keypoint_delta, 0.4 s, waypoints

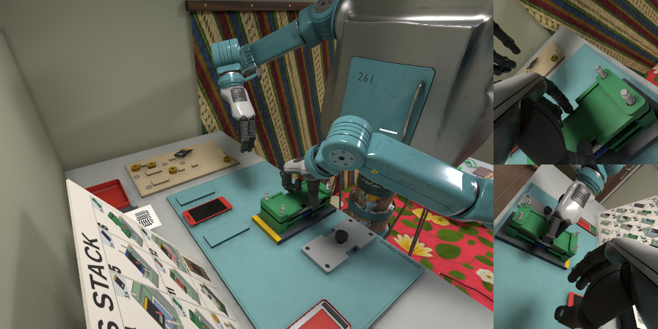R -6 296 597, 0 100 1, 26 1 -96, 36, tips 15 22 124, 21 72 125, 4 72 125. L 119 382 474, 1 100 1, 55 0 -83, 28, tips 17 -18 107, 16 -77 108, 6 -44 64. Base. Camera 443, 0 52 86, 100 0 0

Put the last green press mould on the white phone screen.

R500500501501500494500500503t500500500i500500500m500500500 L500506500492500513508500487t499493498i501508498m500499499 B500500500
